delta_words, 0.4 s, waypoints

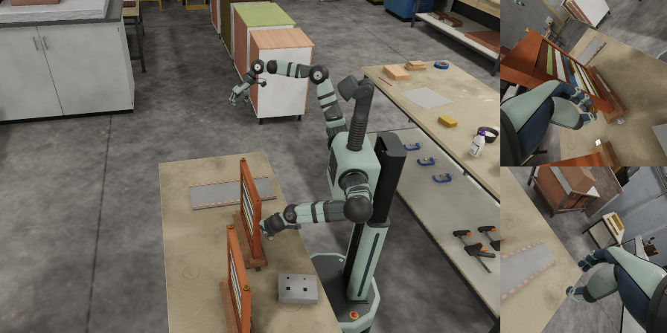R -36 945 1754, 0 100 0, -94 0 -35, 41, tips 12 12 104, 20 66 105, 5 66 105, -8 34 55. L 94 1187 1093, 0 100 0, 34 0 -94, 10, tips 12 -27 104, 21 -50 105, 6 -48 105, -8 -36 47. Base. Camera 1422, 1 61 79, 100 -2 0

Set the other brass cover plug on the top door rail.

R near 1 close 1t500500500i500500500m500500500r500500499 L right 16 up 73 away 9 ccw 12 close 10t502484495i497509497m499506497r500500500 B500500500
